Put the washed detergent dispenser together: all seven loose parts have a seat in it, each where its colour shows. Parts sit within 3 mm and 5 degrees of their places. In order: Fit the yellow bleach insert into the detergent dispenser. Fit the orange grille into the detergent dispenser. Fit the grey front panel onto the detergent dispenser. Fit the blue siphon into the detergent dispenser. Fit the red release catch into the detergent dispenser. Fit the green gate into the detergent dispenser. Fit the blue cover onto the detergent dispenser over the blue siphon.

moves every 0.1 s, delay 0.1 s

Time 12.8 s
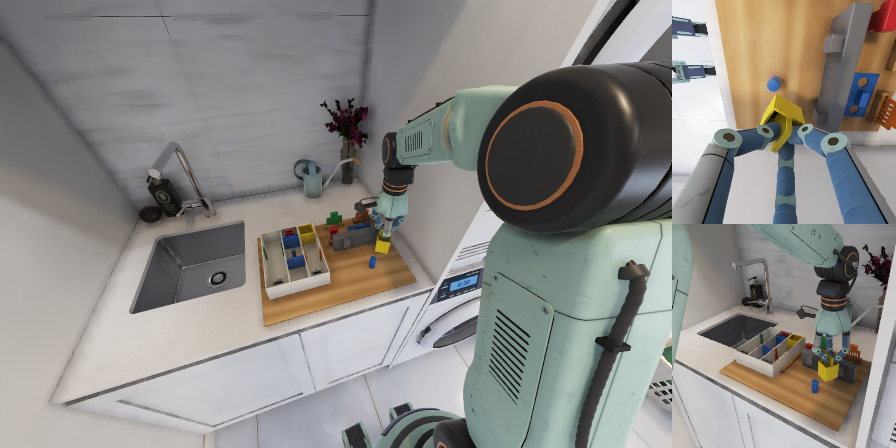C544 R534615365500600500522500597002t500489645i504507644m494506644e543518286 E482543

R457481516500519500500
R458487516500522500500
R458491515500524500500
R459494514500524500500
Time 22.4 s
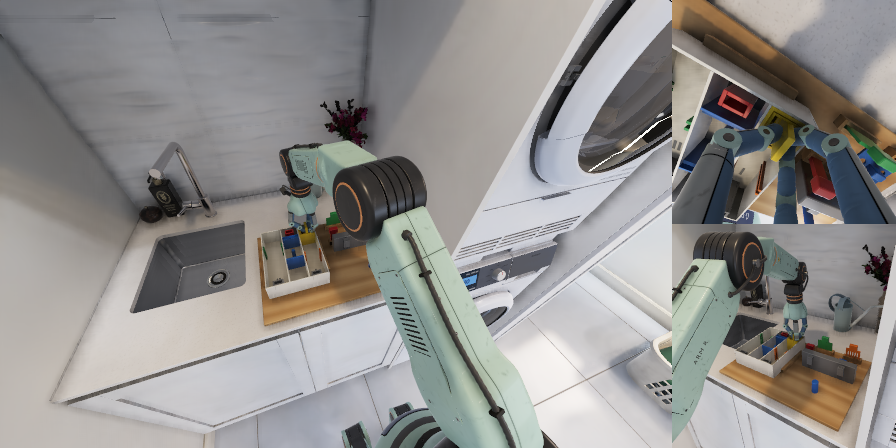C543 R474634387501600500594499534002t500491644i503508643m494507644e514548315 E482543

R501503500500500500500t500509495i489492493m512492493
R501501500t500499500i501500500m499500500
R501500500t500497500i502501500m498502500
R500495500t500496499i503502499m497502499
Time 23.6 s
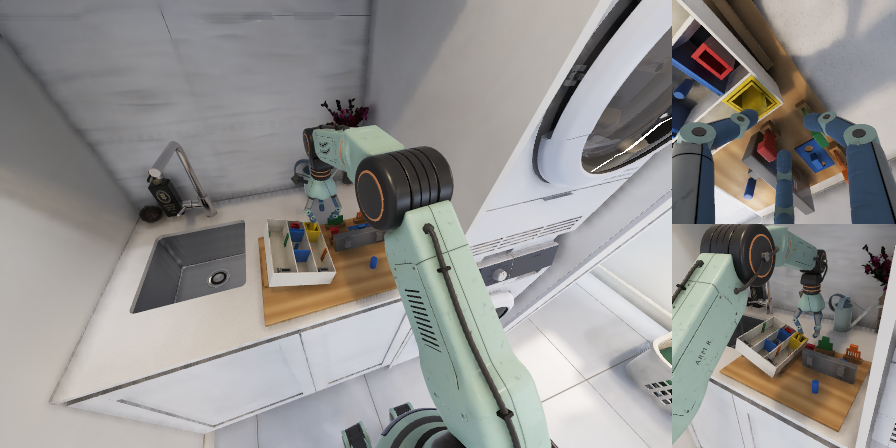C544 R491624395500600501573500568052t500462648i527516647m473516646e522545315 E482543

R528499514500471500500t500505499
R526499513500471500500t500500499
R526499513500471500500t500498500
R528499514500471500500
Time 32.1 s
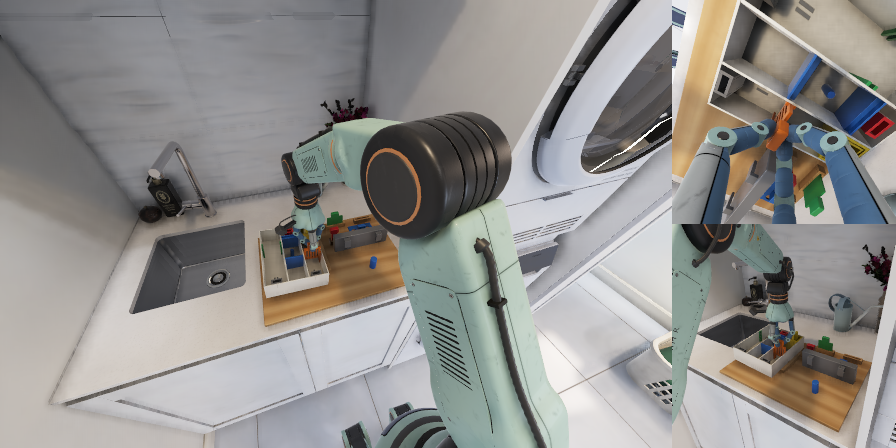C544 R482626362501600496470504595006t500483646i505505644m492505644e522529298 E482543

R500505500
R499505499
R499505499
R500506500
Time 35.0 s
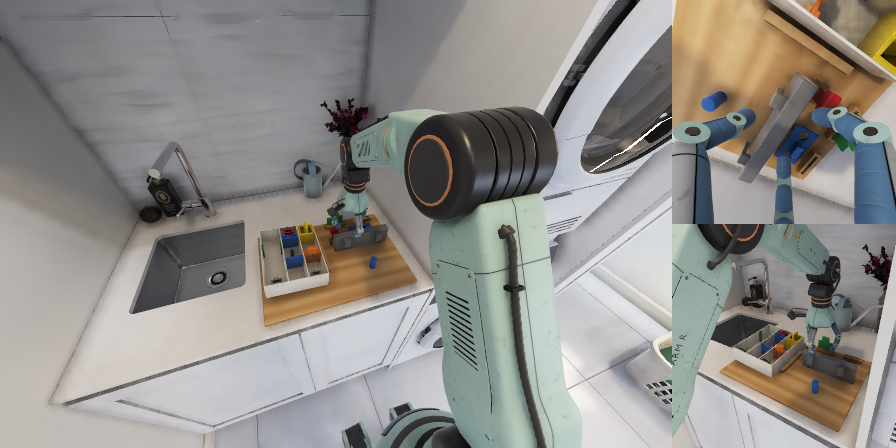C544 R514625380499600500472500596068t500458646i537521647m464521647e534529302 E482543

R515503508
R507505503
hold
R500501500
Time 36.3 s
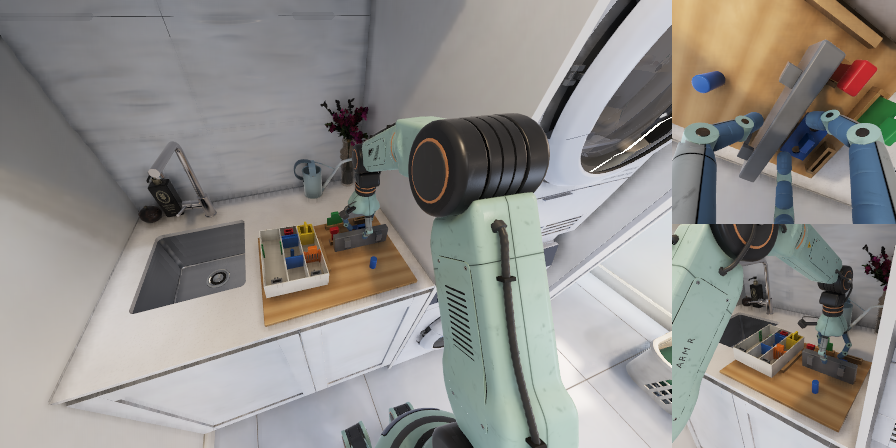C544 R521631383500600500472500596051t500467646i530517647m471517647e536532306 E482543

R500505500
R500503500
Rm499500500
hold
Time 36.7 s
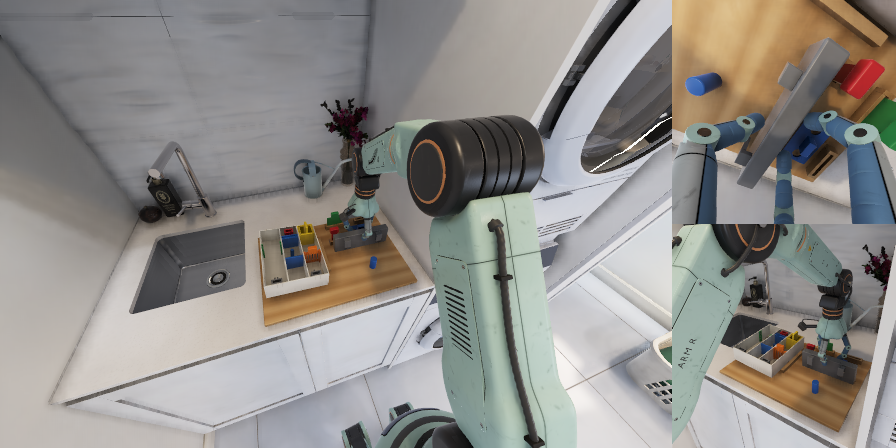C544 R521633383500600500473500596049t500468646i528516647m472516646e536532307 E482543

hold
Rt500511500i490494500m510494500
hold
Rt500512500i489494500m510494500
Rt500504500i495497500
R500498500t500508496i490493494m510493494
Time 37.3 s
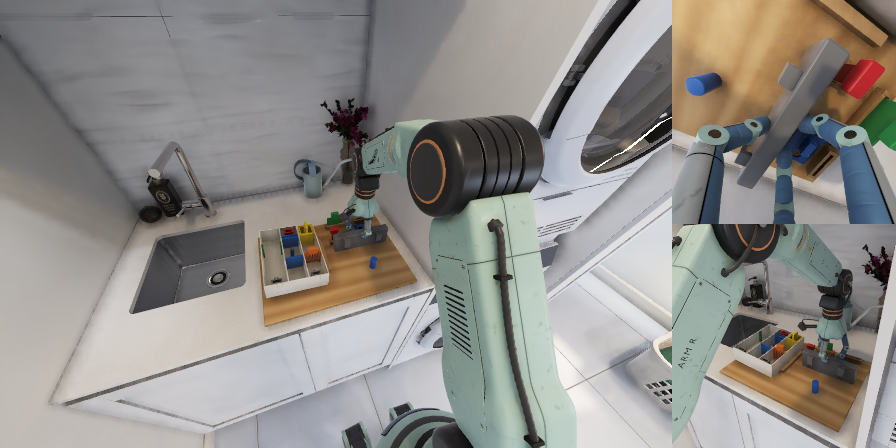C544 R521633383500600500472500596033t500476647i521513647m479513647e536532307 E482543

R500495500t500517491i480486487m520487487
R500489500t500524486i474483481m526483481
R500485500i481484486m519485486
R500486500t500525488i484484488m516485489
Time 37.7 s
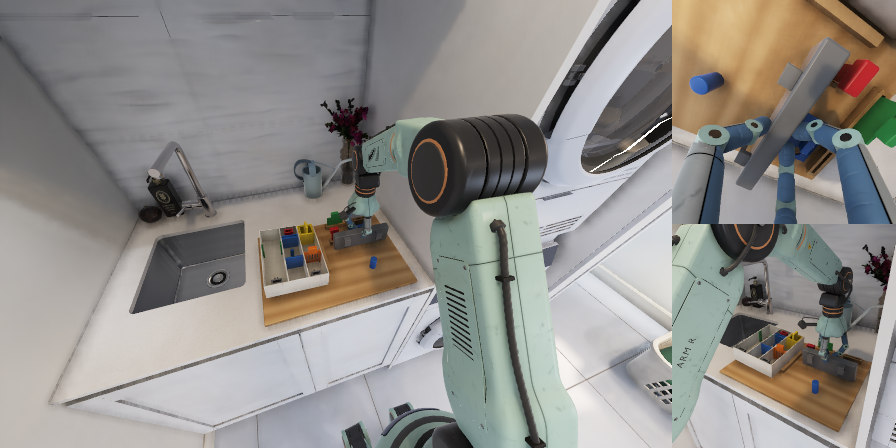C544 R521630383500600500472500596019t500477646i509511642m490511642e536532306 E482543

R500489501t500524488i489484490m511484491
R500494501
Ri486485488m514485489
hold
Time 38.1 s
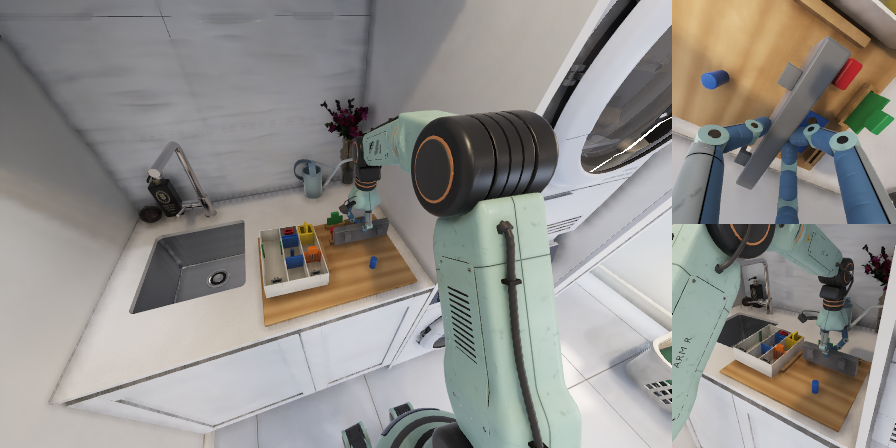C544 R521626383500600500473500596016t500477646i507511641m494511641e536530305 E482543

hold
R500493500
R500485500
R499473499500498500500
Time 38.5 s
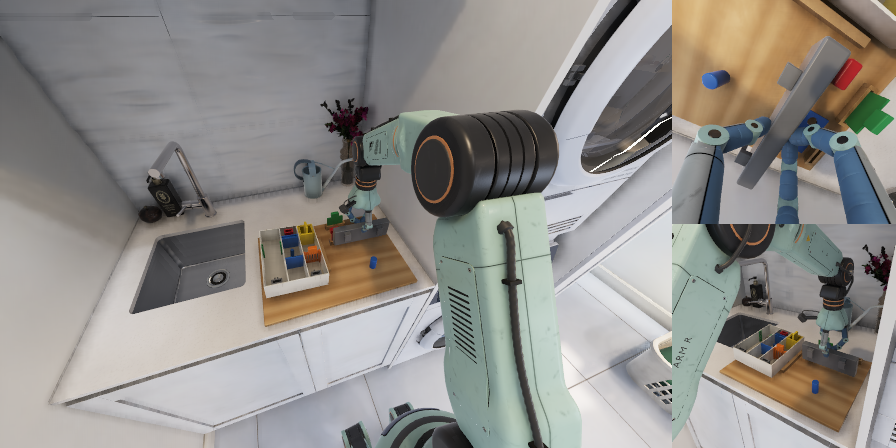C544 R521625383500600500473500596016t500477646i506511641m494511641e537530304 E482543

R498463497500495500500
R494459493500488500500
R489461488500479500500
R485470483499472499500
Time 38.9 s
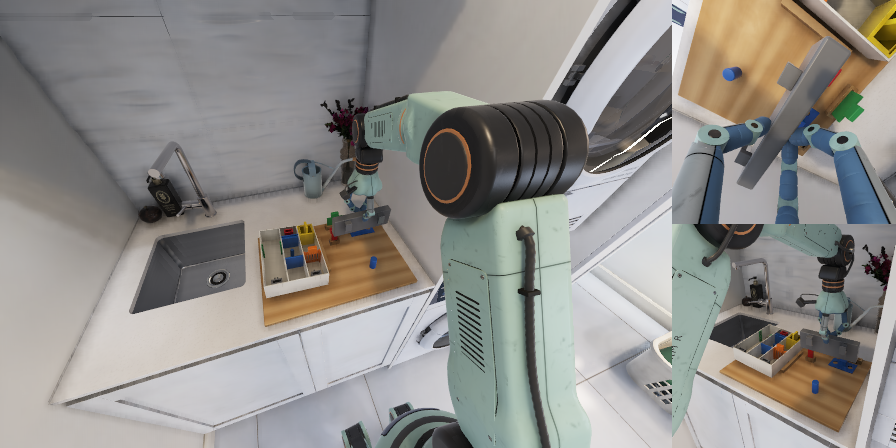C544 R520610381500600500464500593016t500477646i506511641m494511641e537526300 E482543

R484480481499469499500
R484487481500468500500
R484491481500467500500
R483493481499467499500
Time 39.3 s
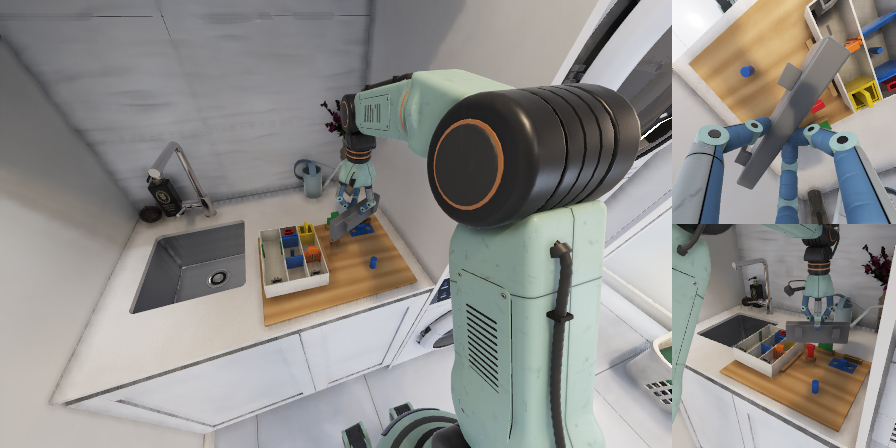C544 R513600373501600500426501568016t500477646i506511641m494511641e536522292 E482543

R483494480499467499500
R483496480500467499500
R483496480500467499500
R483497480500467500500
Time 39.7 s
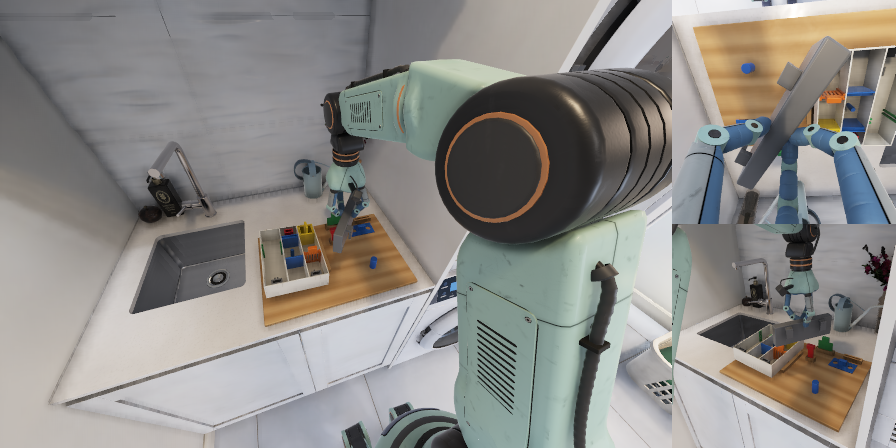C544 R506598365503600500403502523016t500477646i506511641m494511641e535519286 E482543

R483498480500467500500
R483499480500467499500
R483499480500467499500
R483500480500467500500
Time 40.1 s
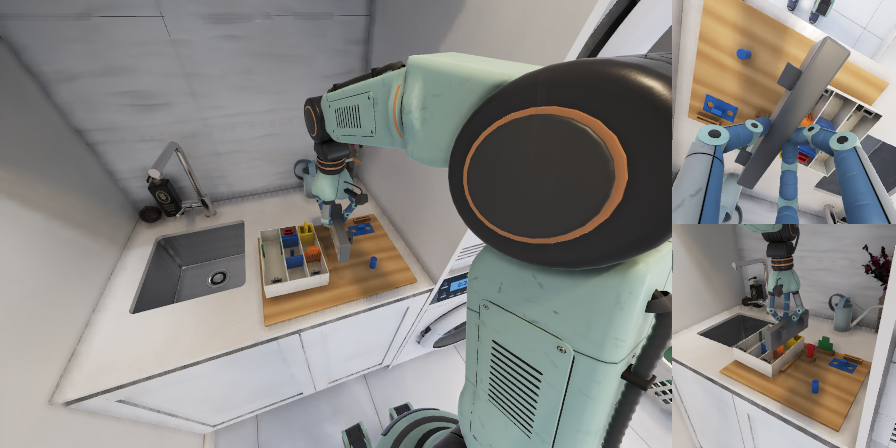C544 R498597356503600502404504473016t500477646i506511641m494511641e535516280 E482543

R484500480500467500500
R484501480500467500500
R483502480501466500500
R483503480501467500500
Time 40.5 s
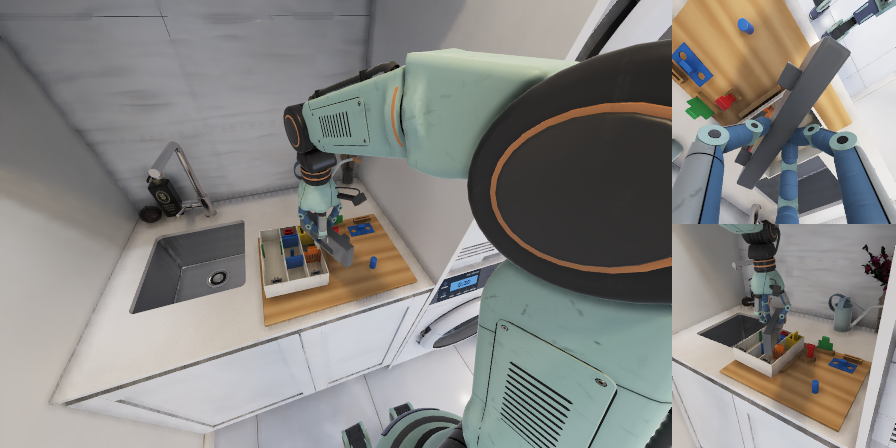C544 R491597347502600504429504430016t500477646i506511641m494511641e535515275 E482543

R484503480500467500500
R484505480500467500500
R484508480500467500500
R484511480501467501500
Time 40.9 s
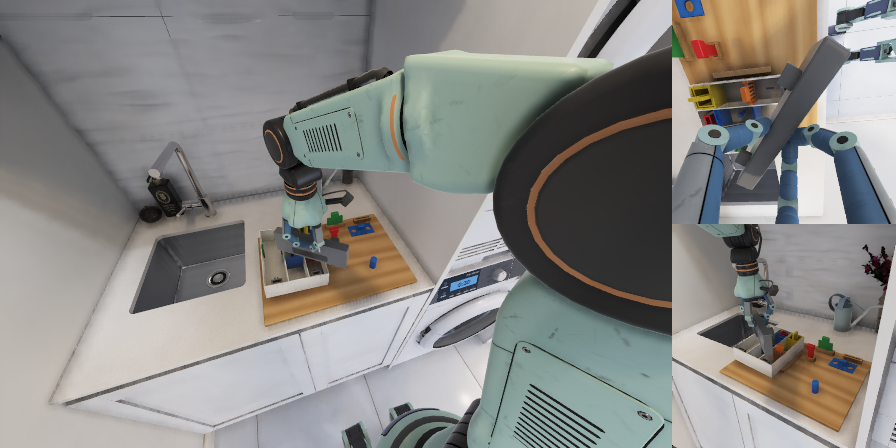C544 R484599338500600505473505404016t500477646i506511641m494511641e536513271 E482543

R484515481501469501500
R487525484500474501500
R491535488500480500500
R495537493500488500500
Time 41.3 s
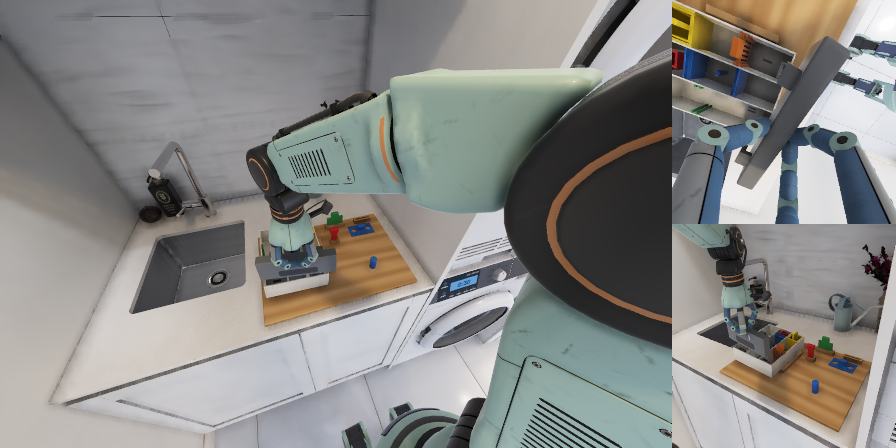C544 R477607331497600506518506402016t500477646i506511641m494511641e535513270 E482543

R498534497
R500523499500499501500
R500513500
R500506500
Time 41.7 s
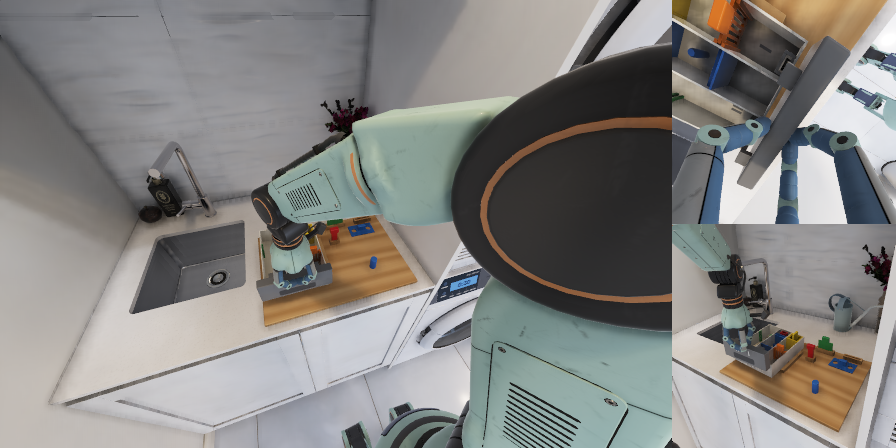C544 R475621329496600505529506405016t500477646i506511641m494511641e531515273 E482543

hold
hold
hold
R501500501500500501500
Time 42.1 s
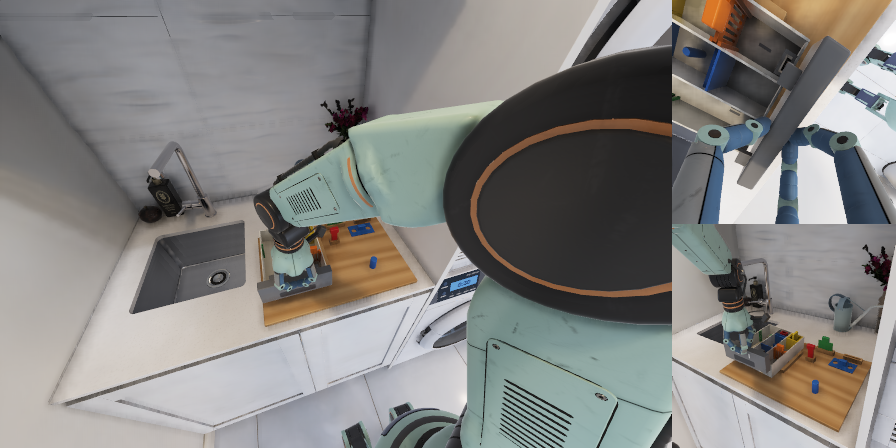C544 R475623329496600505529506405016t500477646i506511641m494511641e530515274 E482543

R502500501499500502500
R503500502499500503500
R503500503499501504500
R503500502499501504500
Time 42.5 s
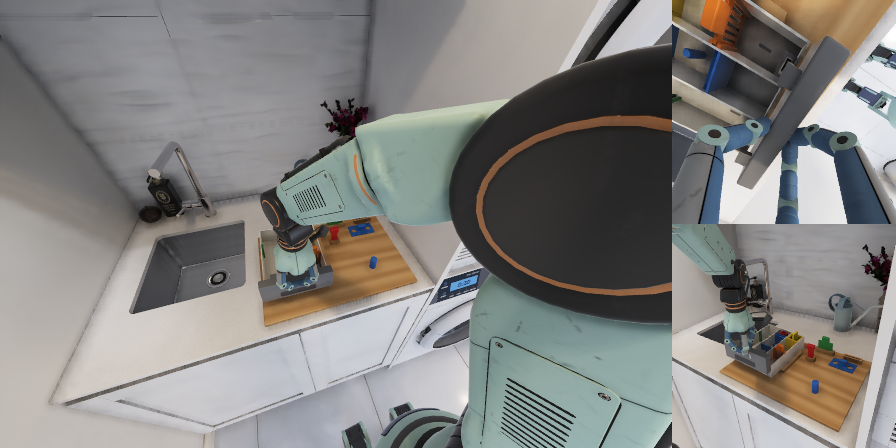C544 R476623329492600504529506404016t500477646i506511641m494511641e532515274 E482543

R503500502
R501500501500500501500
hold
hold
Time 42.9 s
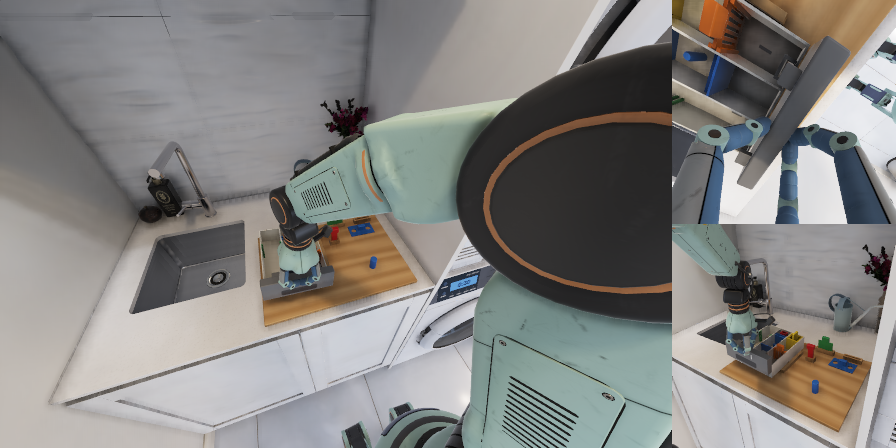C544 R477623330489599503528506404016t500477646i506511641m494511641e532515274 E482543

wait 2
R500500501
R499502502
R499503501
R500504500
R500505500
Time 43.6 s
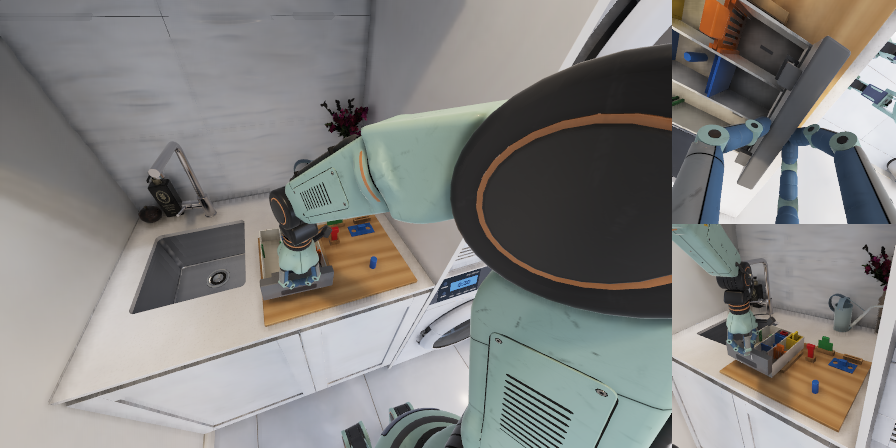C544 R476624330489599504528506404016t500477646i506511641m494511641e532515275 E482543

R500505500m513484488
R500504500
R500504499
R499505499
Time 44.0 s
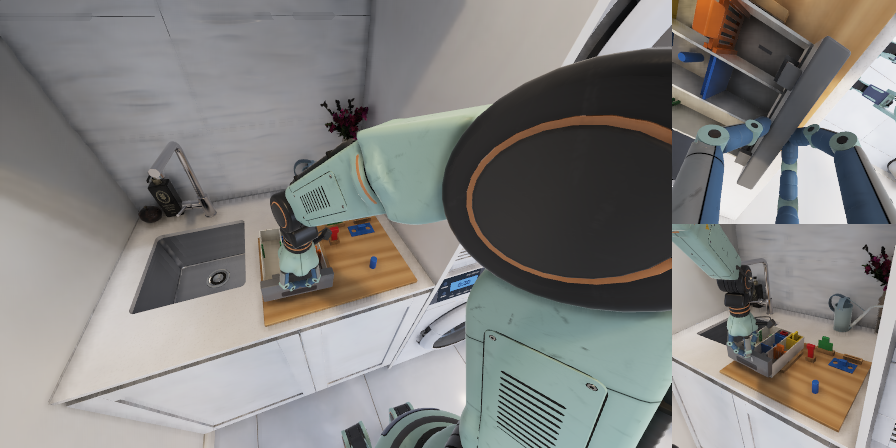C544 R476626330489599504528506404016t500477646i506511641m494511641e531516276 E482543

R499505500
R500504500
R500504500
R500504500
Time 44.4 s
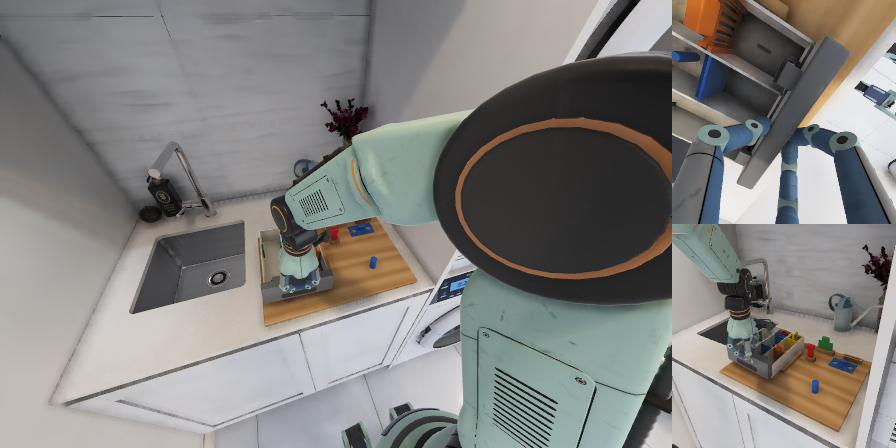C544 R476628330489599504528506404016t500477646i506511641m494511641e530516276 E482543

R500505500
R500505500
R500504500
R500502499
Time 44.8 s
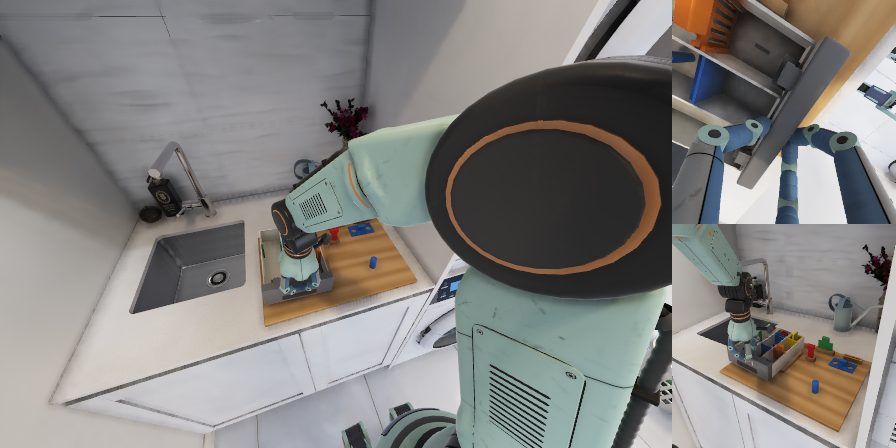C544 R476631330489599504528506404016t500477646i506511641m494511641e529517277 E482543

R500502499
R499502500499500500500
hold
hold
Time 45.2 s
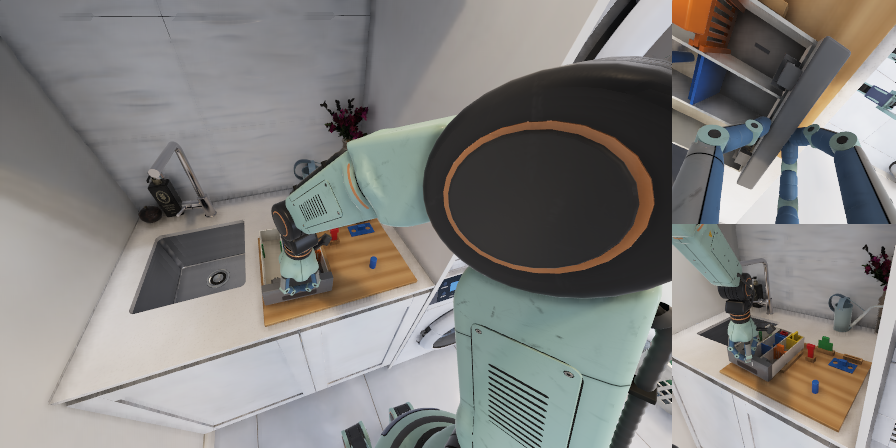C544 R476631330489599504528506404016t500477646i506511641m494511641e529517278 E482543

hold
R501501500
R501499500
R502499501
R503499501
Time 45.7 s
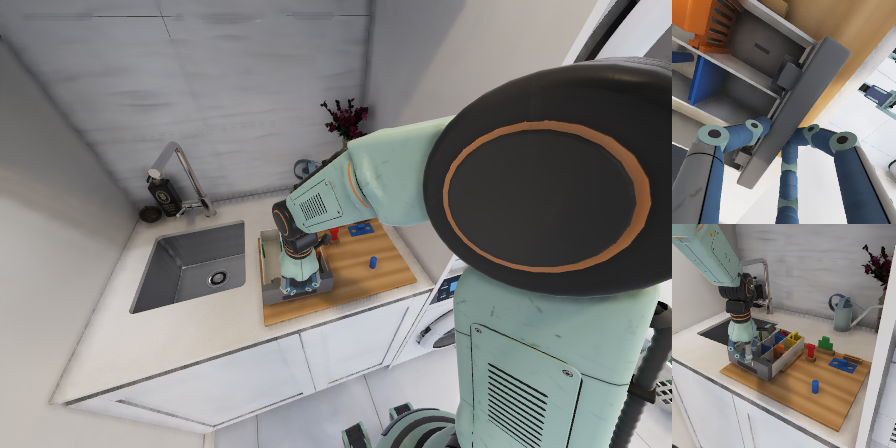C544 R476631330489599503528506404016t500477646i506511641m494511641e529517278 E482543

R503500501
R503500501
R503499501
R502499501
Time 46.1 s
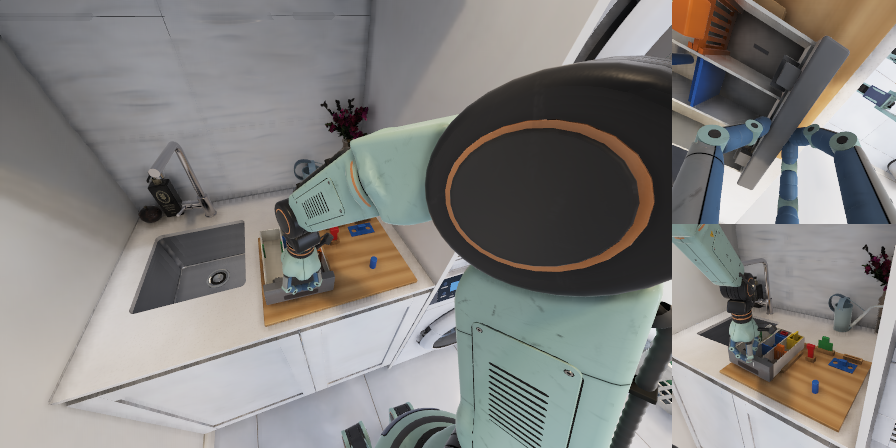C544 R477631331489599503528506404016t500477646i506511641m494511641e530517278 E482543

R502500501
R501500500
hold
hold
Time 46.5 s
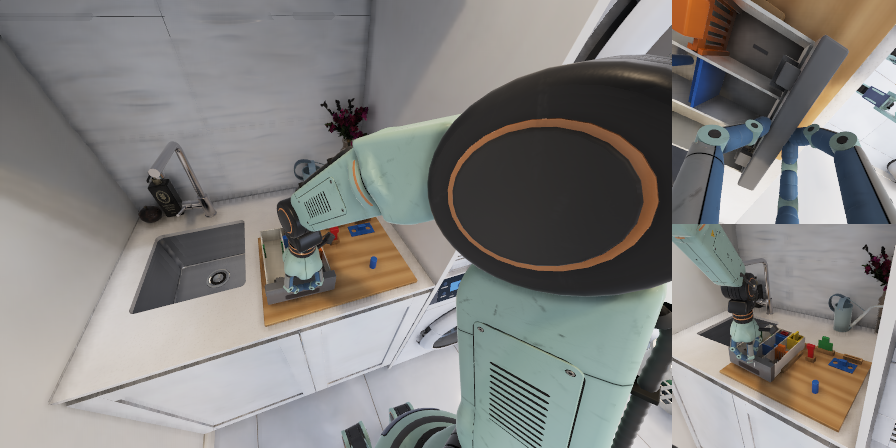C544 R478631331489599503528506404016t500477646i506511641m494511641e530516277 E482543

hold
R500500500500501500500
hold
R500499500500502500500
hold
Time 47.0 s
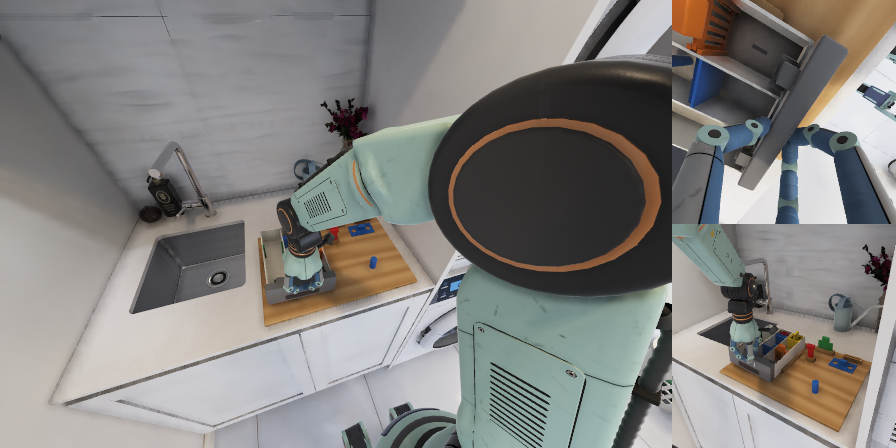C544 R478631331489599503527506404016t500477646i506511641m494511641e530516277 E482543

R500500500500502500500
Rm512483488
hold
hold
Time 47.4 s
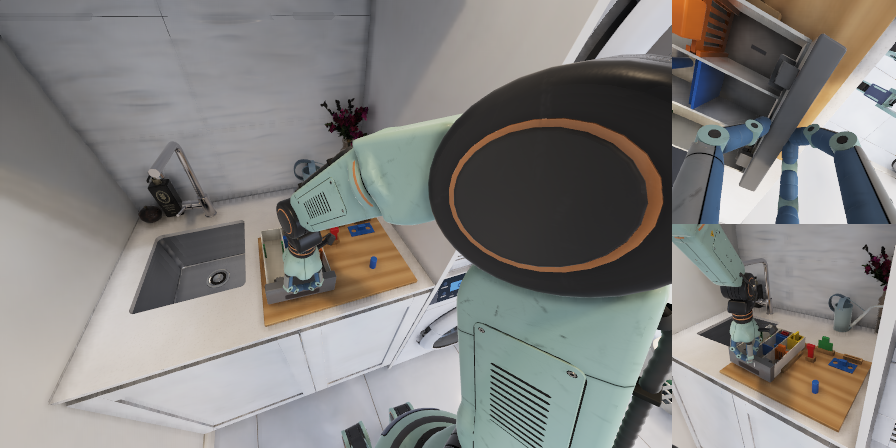C544 R478631331489599503525506403016t500477646i507511641m495511641e530516277 E482543

hold
R501500500500501500500
R501500500500502500500
R501499501500503500500
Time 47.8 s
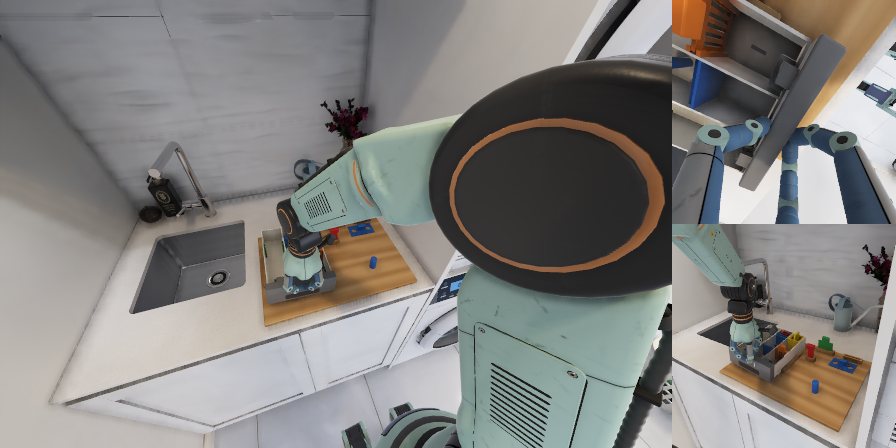C544 R478631331489599503524506403016t500477646i506511641m495511641e530516277 E482543

hold
R501500500500502500500
R501500500
Rm511482489
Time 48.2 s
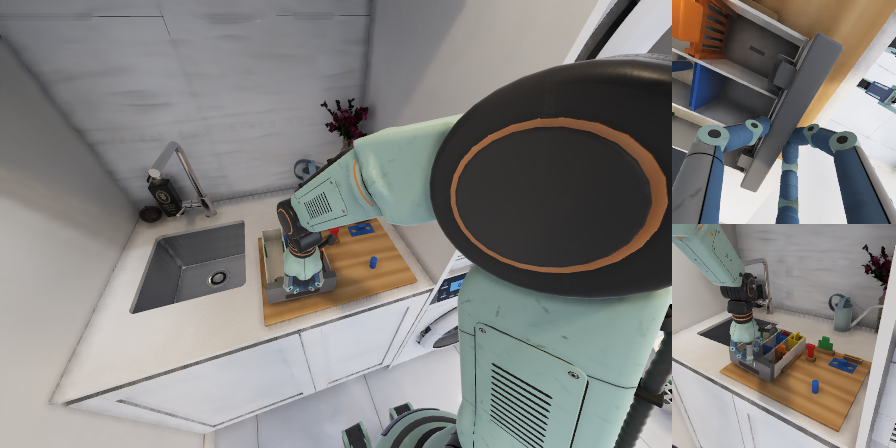C544 R478631331489599504521506402016t500477646i507510641m495511641e530516277 E482543

hold
hold
R501500500500501500500
R500500500
hold
R500500500500501500500
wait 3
R499500500500501499500
R499501500501500498500
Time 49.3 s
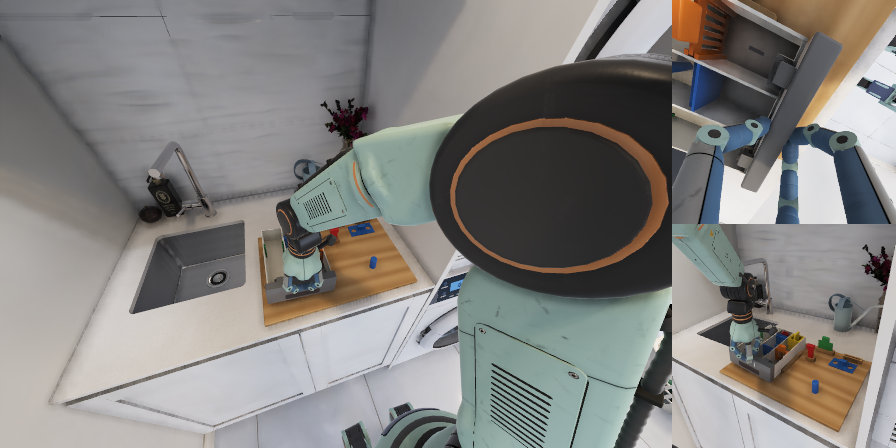C544 R478631331490599504521506402016t500477646i507510641m495511641e530516277 E482543

R498502500501500498500i485486488m509482489
R498502500501499498500
R500499500500500500500
R502498500
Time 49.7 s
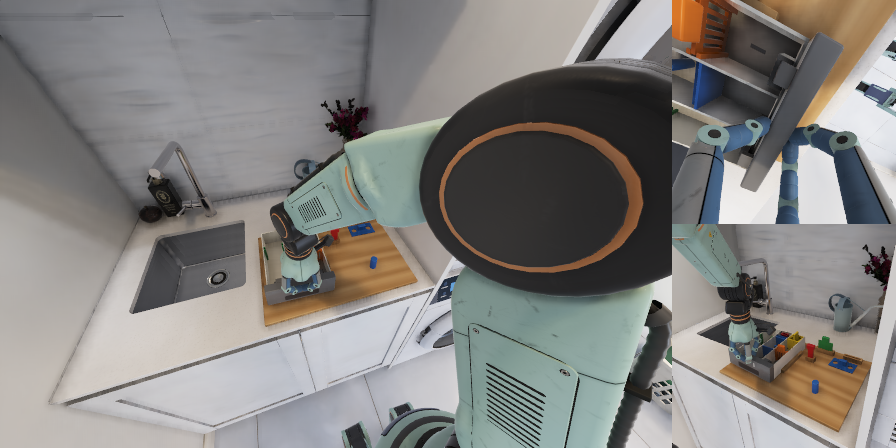C544 R477631331493600505522506403016t500477646i507510641m495511641e529517278 E482543

R502499500500501500500
hold
hold
hold
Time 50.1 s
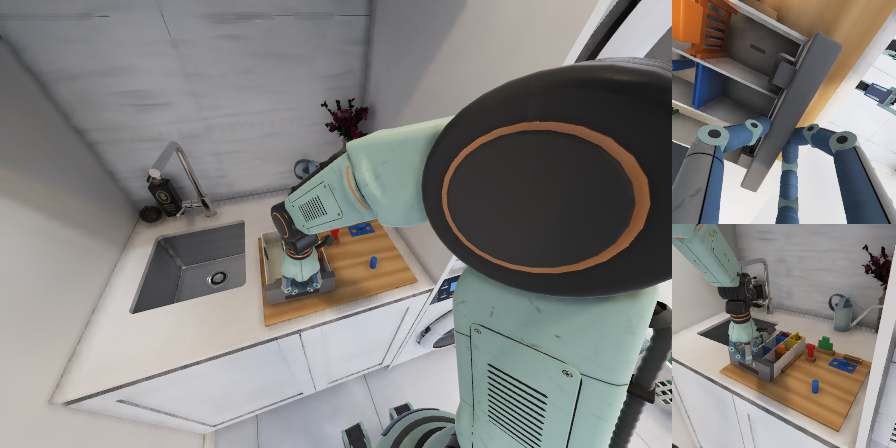C544 R478631331492600505522506403016t500476646i506510641m495511641e529517278 E482543

R501499500500499499500
R500500500501498498500
R500501500501497498500
R500501500501496498500
R500501500500497498500
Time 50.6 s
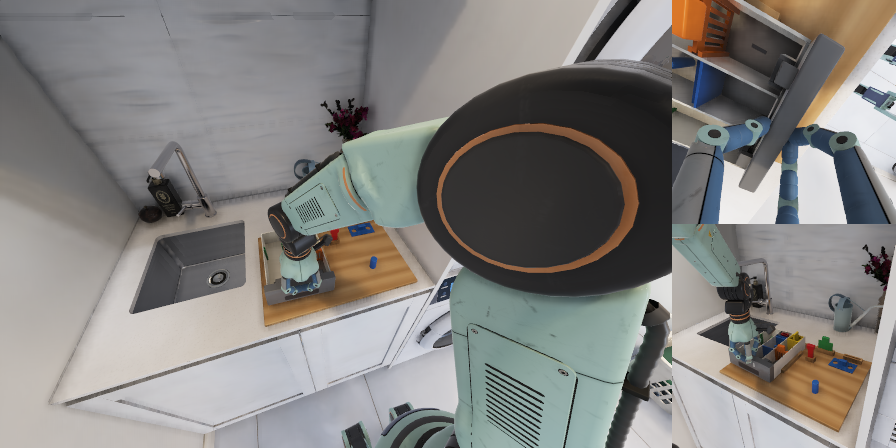C544 R477632331494600505525506403016t500476646i506510641m495511641e528517278 E482543

R500502500500498498500t501525488i487485489m510481489
R500502500
R500501500
hold
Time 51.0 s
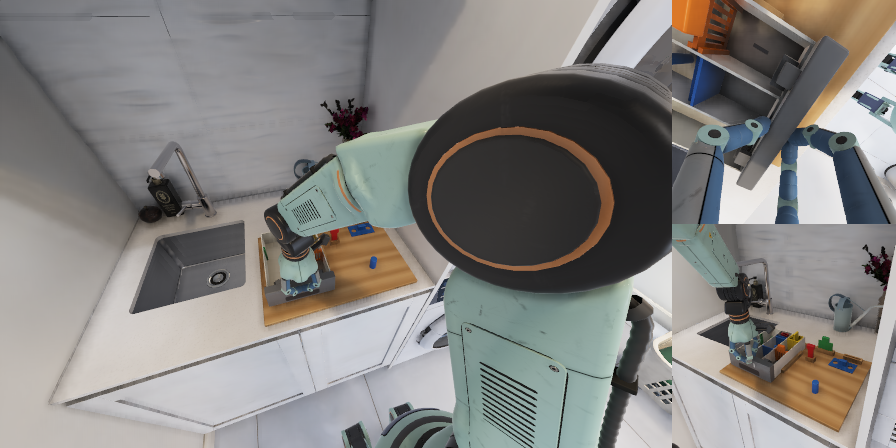C544 R477632331496600505529506404016t500476646i506510641m494510641e527518279 E482543

hold
R500499500t500513495i493492495m507492495
R501498500t500501500i499500500m501500500
R501496500t500498500i502501500m498501500
R500495500t500496500i504502500m496502500
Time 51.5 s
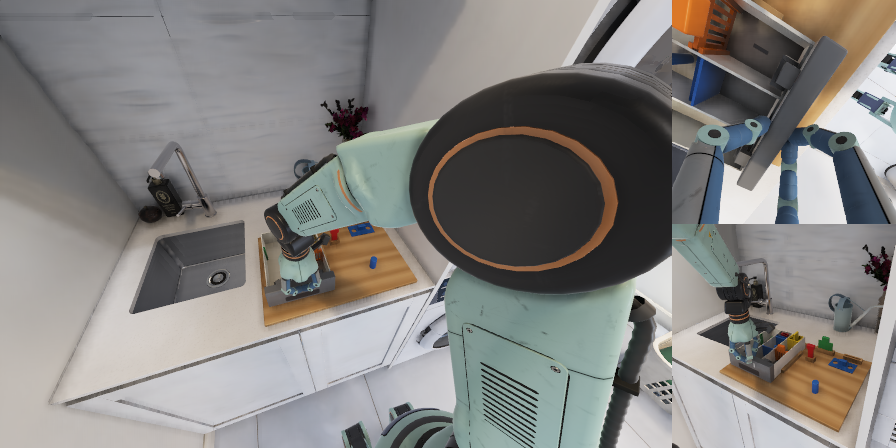C544 R477632331496600505529506404018t500475647i506511642m493511642e527517278 E482543

R500491501t500490499i513505502m487505502
R502487502500501500500t500488499i518506503m482507503
R512485507500505500500t500494500i517505504m483505504
R524485512500510500500i512503503m488502503
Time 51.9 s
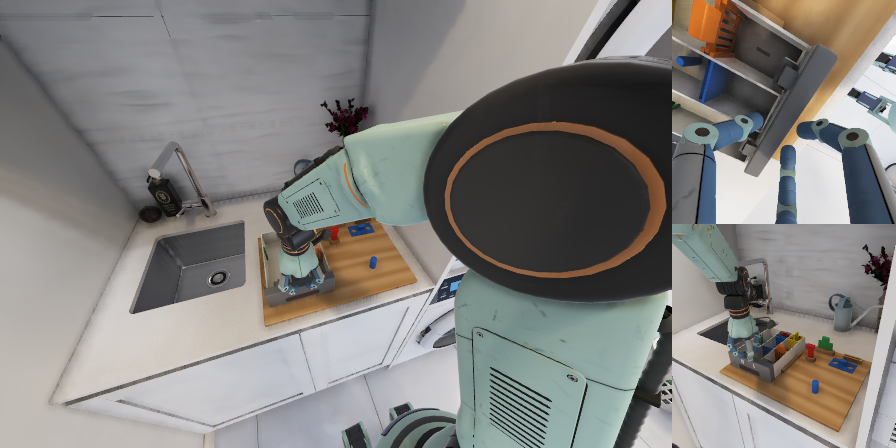C544 R478627332496600505527506404041t500464646i519516644m480516644e529516277 E482543

R535488518499516500500i507501502m493500502
R541493520498521499500t500501500i504500501
R540496521499524499500
R537498520499526499500m499500500
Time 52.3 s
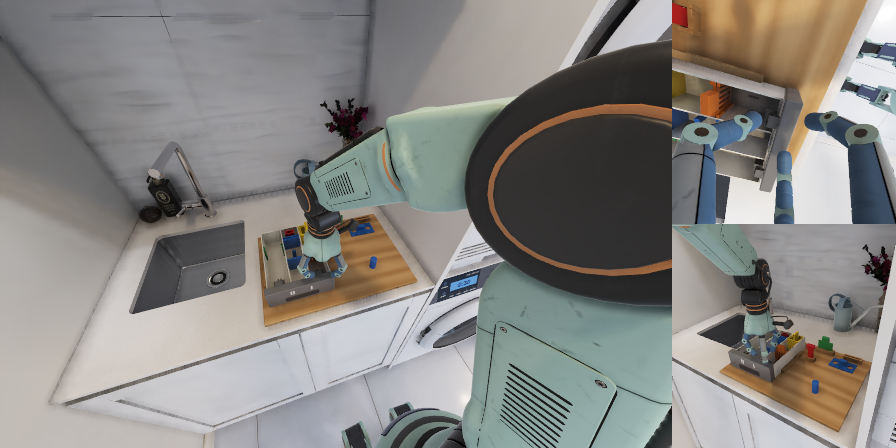C544 R494623339498600504501504400052t500465647i528517647m471517646e534515275 E482543

R536500519498527499500i501500500
R535502518498528499500
R536503518499528499500
R537504519499526499500m499500500
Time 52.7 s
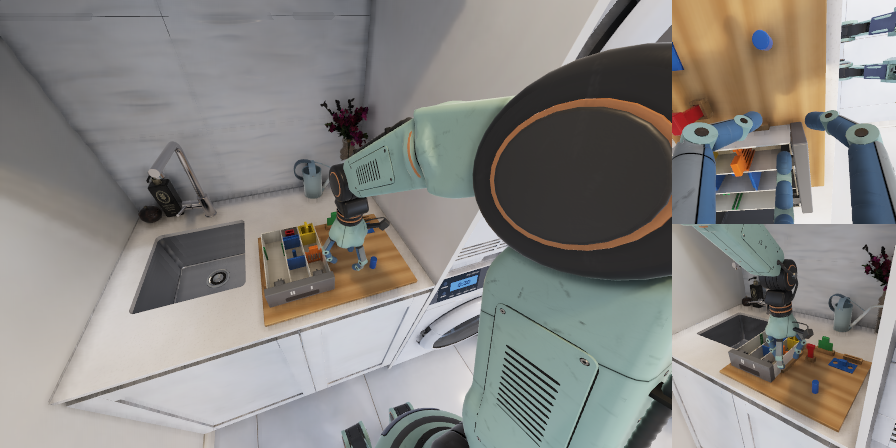C544 R510623347500600502460502408052t500465647i529517647m471517646e537515278 E482543

R538507520499524500500
R537511519499520500500
R531514516499515500500
R523516512500511500500
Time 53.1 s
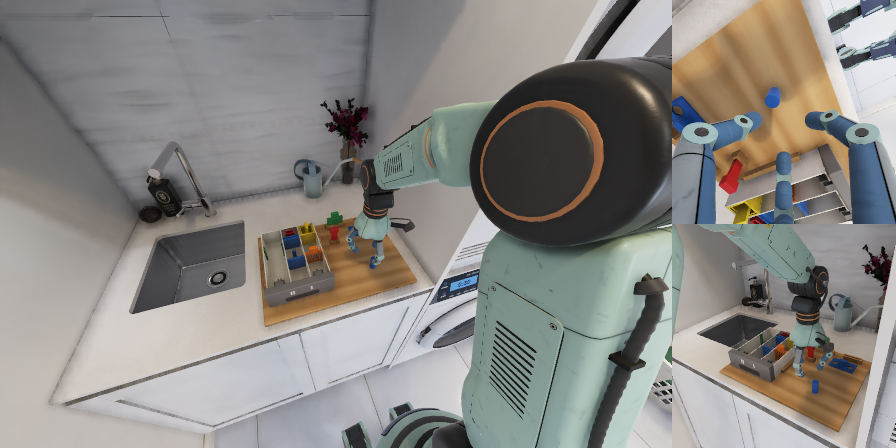C544 R526627355500600500432500427053t500465647i530517647m470517647e540517283 E482543

R512514506500506499500
R505511502
hold
hold
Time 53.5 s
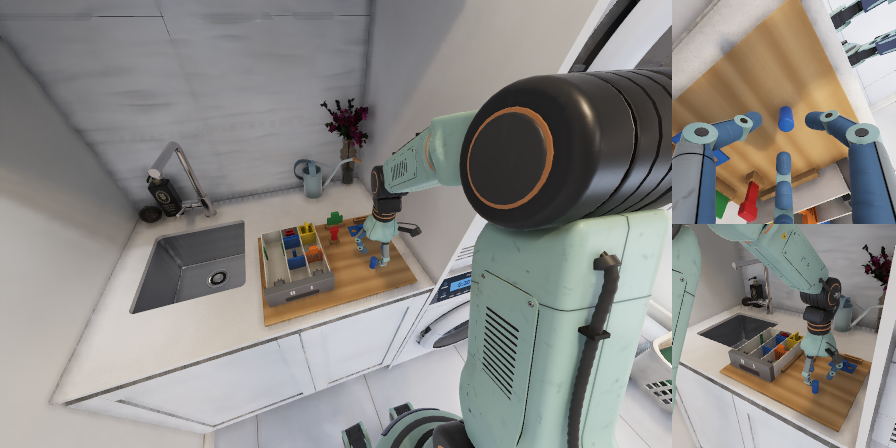C544 R531632358500600500426500432053t500465647i530517647m470517647e541520289 E482543

hold
R499502499t500505500i496497500m504498500
R499505499
R499508500t500505500i496498500m504498500
R499510500t500505500i495498500m504498500
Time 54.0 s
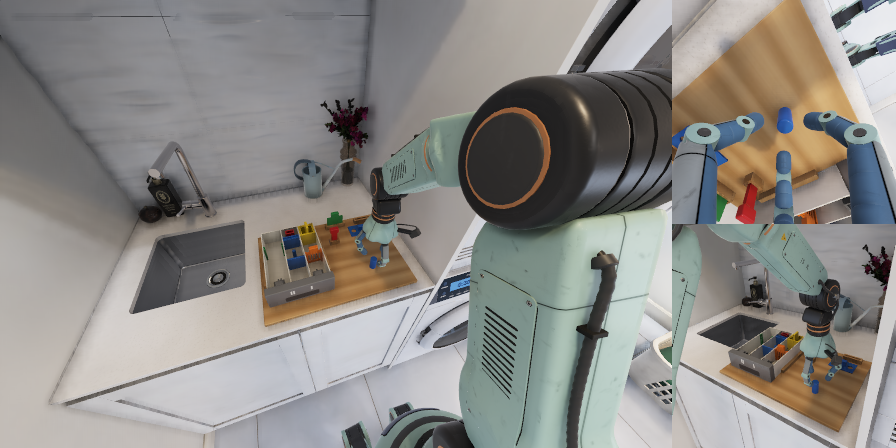C544 R530633358500600500426500432047t500469647i527515647m472516647e541520289 E482543

R499511499t500505500i495498500m504498500
R499511499t500505500i496498500m504498500
R500509500t500505500i496497500m504498500
R500506500t500505500i496497500m504498500
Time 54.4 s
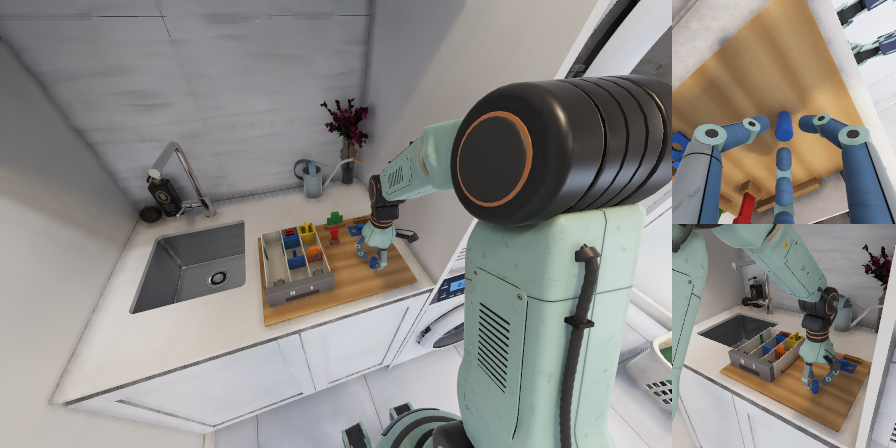C544 R530638358500600500427500432036t500474647i522513647m477513646e540521292 E482543

R500503500t500505500i496497500m504498500
Rt500505500i495498500m504498500
Rt500505500i495498500m504498500
Rt500505500i495498500m504497500
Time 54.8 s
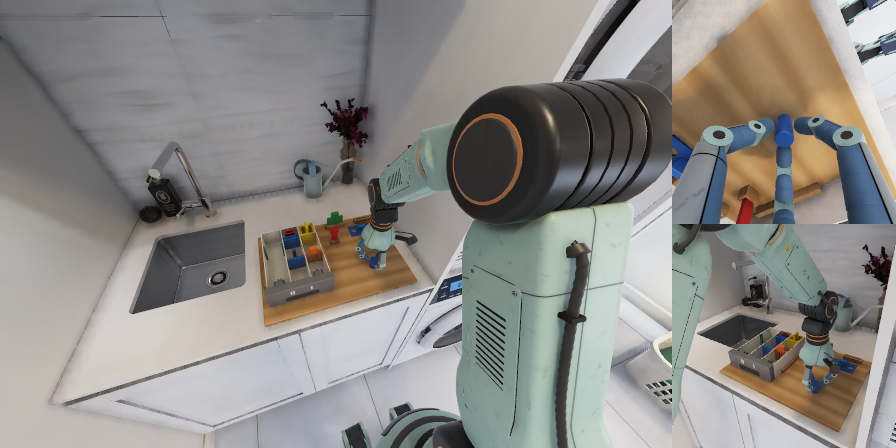C544 R530640358500600500427500432026t500480647i518510647m481511647e540522293 E482543

Rt500505500i495497500m504497500
Rt500505500i495497500m504497500
Rt500503499i496497498m504498498
Rt500509495i488493492m512494493
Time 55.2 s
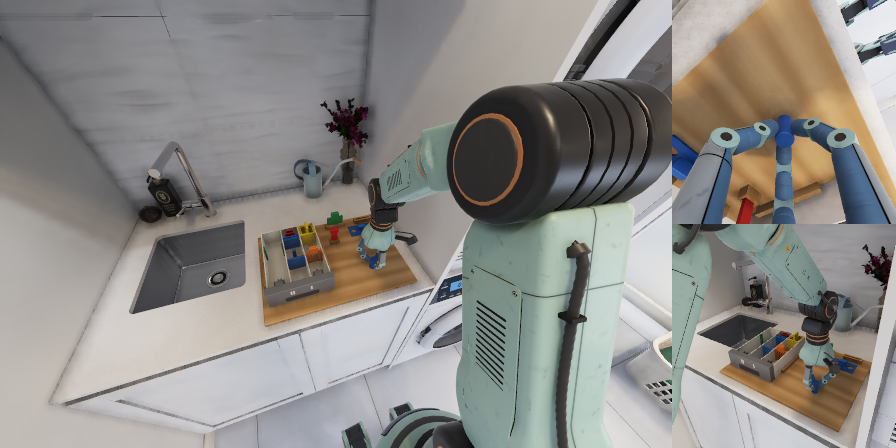C544 R530640358500600500427500432018t500485647i514509648m484509647e540522293 E482543

Rt500514491i481489487m519489488
Rt500516491i480488487m520489488
R500498500t500515492i481488488
R500494500i482488488
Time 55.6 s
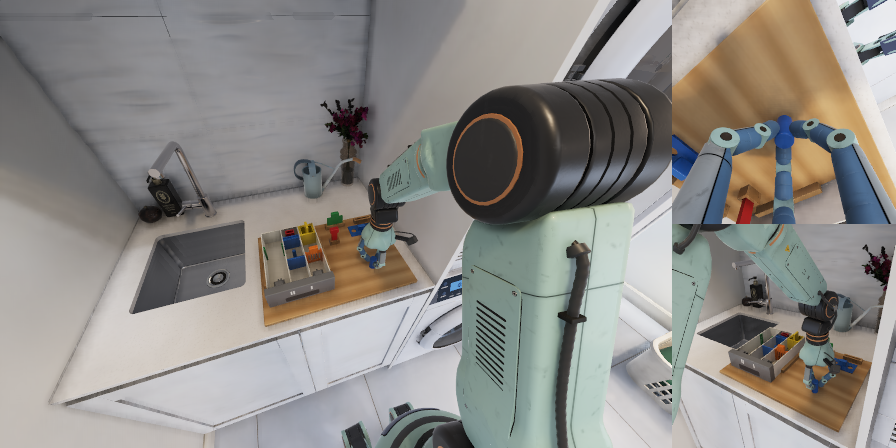C544 R530640358500600500427500432015t500486646i512508646m485508646e540522293 E482543

R500489500
R500486500
R500487500
R500490500
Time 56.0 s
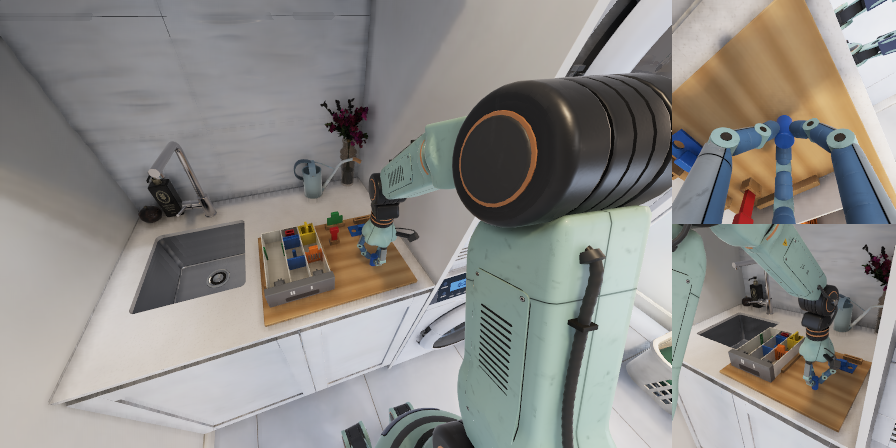C544 R530635358500600500427500432015t500486646i512508646m485508646e540520290 E482543

R500494500
hold
hold
hold
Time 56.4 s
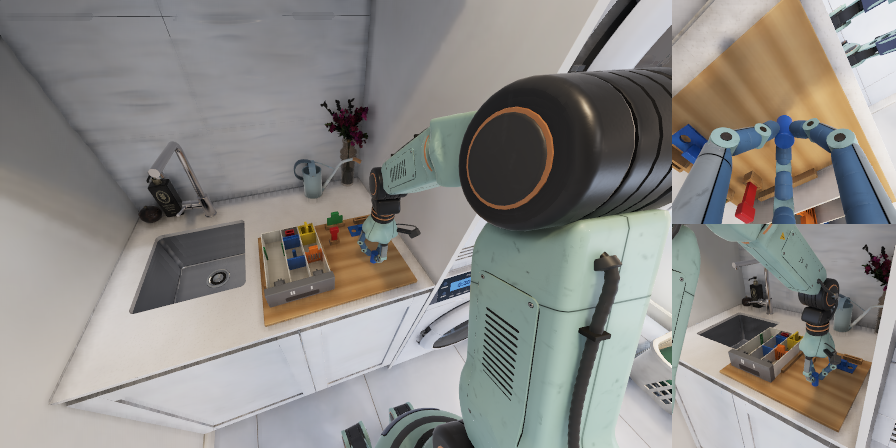C544 R530632358500600500427500432015t500486646i512508646m485508646e541519289 E482543

R500495500500502500500
R498488500500505500500
R492480501500510500500
R485475502500514500500
